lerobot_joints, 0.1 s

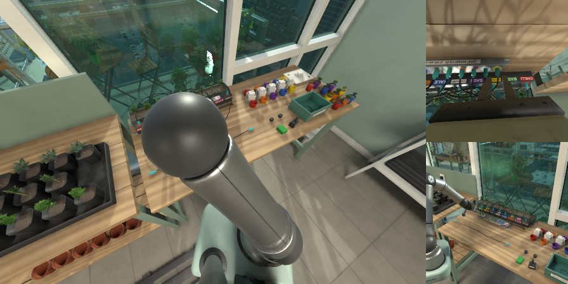R joints -80 31 -31 117 -48 -9 64, 406 468 96, 47 47 -75, -71 71 0, 23. Torso joints 464. Base. Head 11 56. Camera 2 165 664, 55 11 -83, 20 -98 0
{"j1.pos": -80.1, "j2.pos": 30.9, "j3.pos": -31.1, "j4.pos": 117.3, "j5.pos": -48.0, "j6.pos": -8.5, "j7.pos": 63.6, "grip.pos": 21, "t1.pos": 464.4, "forward.pos": 0.0, "left.pos": 0.0, "turn_left.pos": 0.0, "pan.pos": 11.5, "tilt.pos": 56.0}

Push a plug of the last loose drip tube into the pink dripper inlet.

{"j1.pos": -71.0, "j2.pos": 27.2, "j3.pos": -20.8, "j4.pos": 117.4, "j5.pos": -54.9, "j6.pos": -4.0, "j7.pos": 65.1, "grip.pos": 21, "t1.pos": 464.5, "forward.pos": 0.0, "left.pos": 0.0, "turn_left.pos": 0.0, "pan.pos": 11.6, "tilt.pos": 55.9}
